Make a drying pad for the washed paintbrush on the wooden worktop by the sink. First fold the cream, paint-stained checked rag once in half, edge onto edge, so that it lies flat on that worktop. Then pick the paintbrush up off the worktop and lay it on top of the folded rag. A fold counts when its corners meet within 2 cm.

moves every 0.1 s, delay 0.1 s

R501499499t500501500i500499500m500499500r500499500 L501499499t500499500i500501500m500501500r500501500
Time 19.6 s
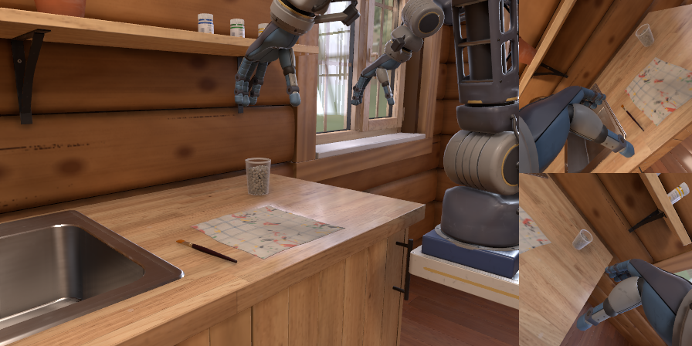C511 R570505501500600500430500572081t513490603i518589604m503590605r489590602e670441478 L504502410500600500570500428081t513510603i518411604m503411605r489410602e591442427

R498502497t500512501i500488501m500488500r500488500 L500502501t500489501i500512501m500512500r500512500
R493507495t500512501i500486501 L498508505t500488501i500514501r500512500
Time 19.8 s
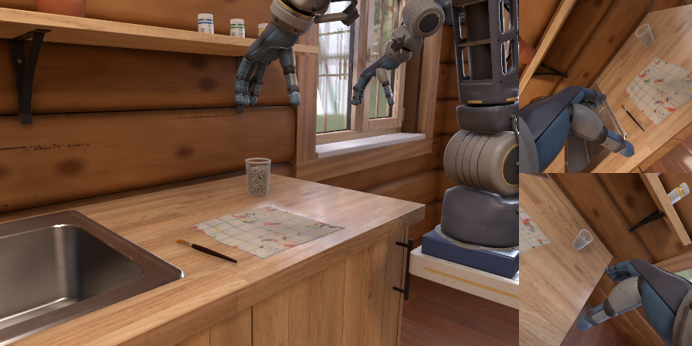C511 R570505501500600500431500572081t513491604i518587605m503589605r489589602e670441478 L504502410500600500570500428081t513509604i518413605m503412605r489411602e591442427

R486514491t500514500i500487500m500488500r500489500 L496515509t500486500i500513500m500512500r500511500
R480519487500501500500t500512500i500489500m500488500r500489500 L494521512500501500500t500488500i500511500m500512500r500512500
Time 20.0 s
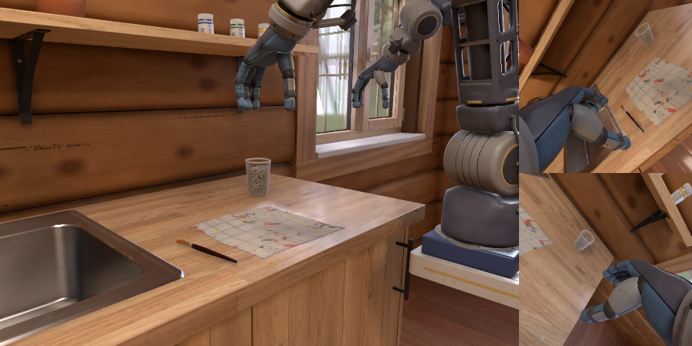C511 R568507500500600500430500572064t513501605i518576605m503579605r489579602e668441478 L503504412500600500569500428065t513500605i518424605m503421605r489421602e590442427

R474524483t500513500i500488500m500488500r500488500 L492527516t500488500i500512500m500512500r500512500
R469529480t500513500i500488500m500488500r500488500 L491533519t500487500i500512500m500512500r500512500
